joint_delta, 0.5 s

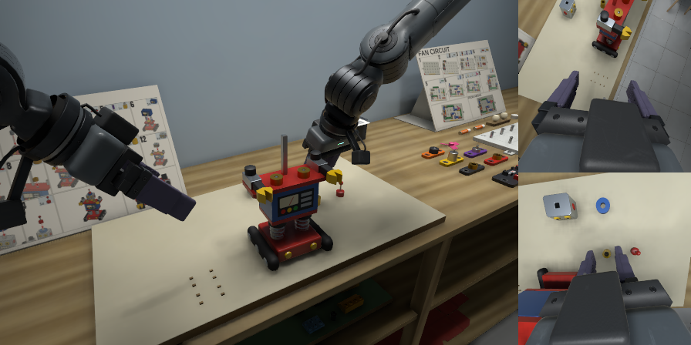R joints 37 25 -109 82 -7 -47 99, 332 -81 101, 37 10 -92, 27 -96 0, 37. L joints -42 62 -29 115 -11 -5 10, 146 227 226, 26 -58 -77, -91 -41 0, 90. Torso joints 759. Base. Camera -219 195 430, 85 -23 -47, -28 -96 -4

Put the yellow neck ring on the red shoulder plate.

R479464482417538544490500 L500500500499500501500500 B500500500
